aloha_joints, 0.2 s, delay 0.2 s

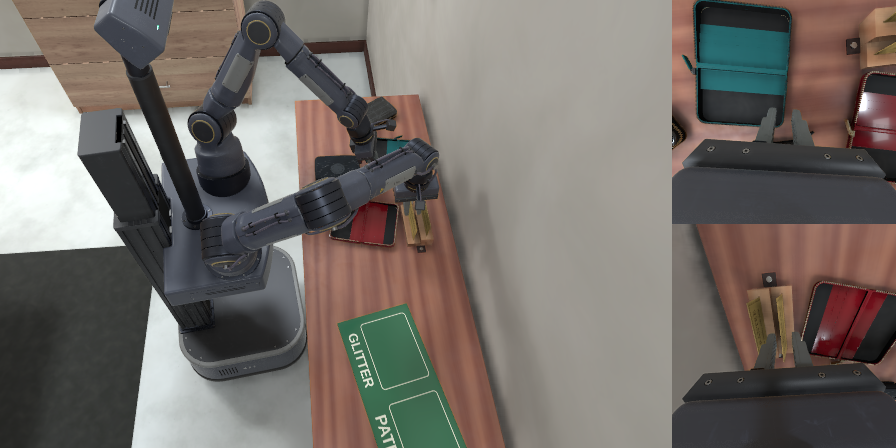R joints 4 43 26 76 -40 72 -52, 564 -154 84, 5 -1 -100, -99 12 -5, 22. L joints -27 37 -8 102 -28 31 21, 515 56 39, 32 -11 -94, -32 -95 0, 22. Torso joints 464. Base. Camera 193 -875 1210, 12 53 -84, 98 -20 1
[-0.466, 0.637, -0.145, 1.787, -0.483, 0.533, 0.370, 0.20, 0.073, 0.747, 0.447, 1.328, -0.700, 1.255, -0.911, 0.20, 0.464, 0.000, 0.000, 0.000]

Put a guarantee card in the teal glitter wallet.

[-0.463, 0.672, -0.158, 1.797, -0.495, 0.486, 0.384, 0.00, 0.100, 0.779, 0.464, 1.353, -0.736, 1.214, -0.887, 0.00, 0.464, 0.000, 0.000, 0.000]
